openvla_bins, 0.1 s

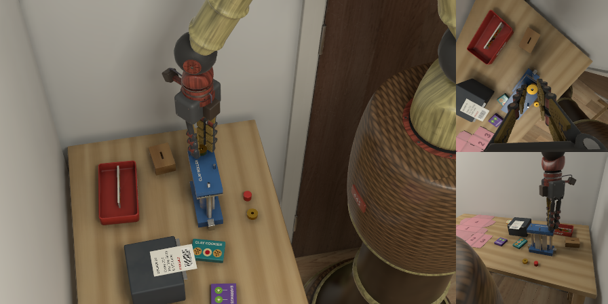R -60 -14 1539, 0 63 78, 64 -60 48, 24. Camera 1359, 0 -62 -78

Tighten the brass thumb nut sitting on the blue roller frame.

128 128 128 128 156 163 33
